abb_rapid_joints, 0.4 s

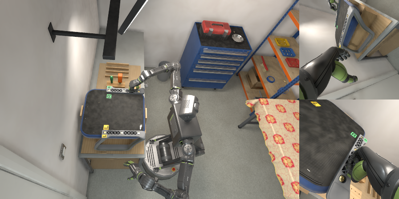R joints 50 106 -39 124 94 -56 28, 376 -393 1046, 2 11 -99, 100 1 3, 0, tips 17 38 106, 20 50 106, 7 44 68, -10 41 60, -21 40 55. L joints 67 69 -36 102 106 -77 -71, 487 304 1105, 58 0 -81, 2 100 1, 73, tips 15 -3 125, 21 -91 126, 4 -91 125, -13 -91 122, -27 -92 108. Torso joints 391. Base. Camera 567 560 2486, -19 -50 -84, -98 15 13
T_ROB_R: MoveAbsJ [50.2,106.3,-39.4,124.1,94.4,-56.4,27.6], vmax, fine, tool0;
T_ROB_R: g_MoveTo 0.0;
T_ROB_R: Set_thumb [17.2,38.5,105.8];
T_ROB_R: Set_index [19.7,49.8,106.4];
T_ROB_R: Set_middle [6.6,44.0,67.5];
T_ROB_R: Set_ring [-9.6,41.1,60.3];
T_ROB_R: Set_little [-21.0,40.4,54.8];
T_ROB_L: MoveAbsJ [67.1,68.5,-36.2,102.2,106.3,-77.4,-70.9], vmax, fine, tool0;
T_ROB_L: g_MoveTo 73.2;
T_ROB_L: Set_thumb [14.6,-2.6,124.5];
T_ROB_L: Set_index [21.3,-90.9,125.5];
T_ROB_L: Set_middle [3.9,-90.7,125.5];
T_ROB_L: Set_ring [-12.6,-91.3,121.5];
T_ROB_L: Set_little [-27.3,-92.3,108.1];
Set_torso [390.9];
Set_base [0.0,0.0,0.0];

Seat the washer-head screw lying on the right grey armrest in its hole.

T_ROB_R: MoveAbsJ [49.8,105.8,-39.8,124.0,93.7,-56.1,27.7], vmax, fine, tool0;
T_ROB_R: g_MoveTo 0.2;
T_ROB_R: Set_thumb [18.2,42.5,104.8];
T_ROB_R: Set_index [19.9,47.7,106.1];
T_ROB_R: Set_middle [6.5,44.0,67.0];
T_ROB_R: Set_ring [-10.6,42.1,59.3];
T_ROB_R: Set_little [-21.0,40.4,53.8];
T_ROB_L: MoveAbsJ [67.1,68.4,-36.3,102.1,106.2,-77.4,-70.9], vmax, fine, tool0;
T_ROB_L: g_MoveTo 72.9;
T_ROB_L: Set_thumb [14.6,-1.8,124.7];
T_ROB_L: Set_index [21.4,-90.9,125.5];
T_ROB_L: Set_middle [3.9,-90.9,125.5];
T_ROB_L: Set_ring [-12.6,-90.7,121.4];
T_ROB_L: Set_little [-27.3,-92.1,107.9];
Set_base [0.1,0.0,0.0];
